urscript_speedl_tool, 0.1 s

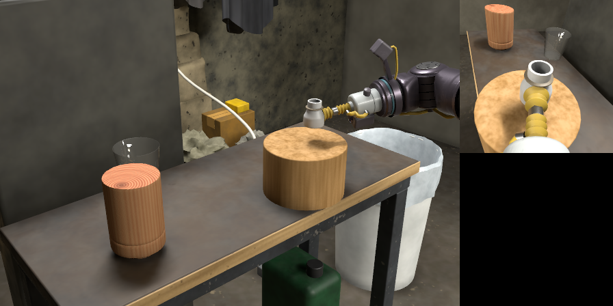R 144 327 841, -96 17 -21, -26 -37 89, 0. Camera 463, -1 42 91, 100 2 0

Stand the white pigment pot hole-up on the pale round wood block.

speedl(in_tool([0.000, 0.000, 0.000, 0.00, 0.00, 0.00]), a=5)
rq_move(255)
